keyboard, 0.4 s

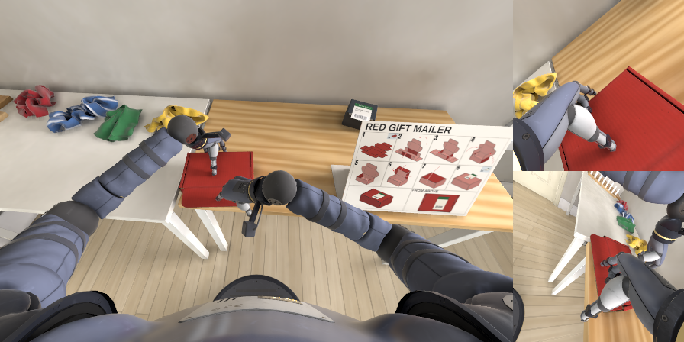R -67 541 248, -8 100 4, -89 -9 45, 72, tips 15 -12 123, 15 106 124, 7 43 75, -10 40 66, -21 39 60. L -132 548 432, 11 98 -18, -18 -16 -97, 73, tips 14 13 123, 15 -106 124, 7 -43 74, -10 -40 66, -21 -39 59. Base. Head 0 55. Camera 1430, 0 82 57, 100 0 0

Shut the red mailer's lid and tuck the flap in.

R> a4 f6 s6 k1 e4 l1 x1 index 0 -1 0 L> f1 s2 i1 x1
